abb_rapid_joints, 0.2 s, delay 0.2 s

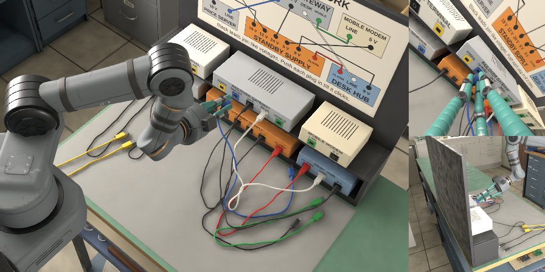R joints -37 77 70 127 111 99 -132, 650 -64 162, 94 1 -35, 35 0 94, 16. Torso joints 907. Base. Camera -140 -593 1257, 48 36 -80, 64 -77 4
MoveAbsJ [-36.7,77.2,69.8,127.2,111.2,99.3,-131.7], vmax, fine, tool0;
g_MoveTo 16.3;
Set_torso [906.8];
Set_base [0.0,0.0,0.0];

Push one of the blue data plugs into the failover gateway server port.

MoveAbsJ [-35.6,73.7,69.2,125.6,114.3,97.0,-128.9], vmax, fine, tool0;
g_MoveTo 0.5;
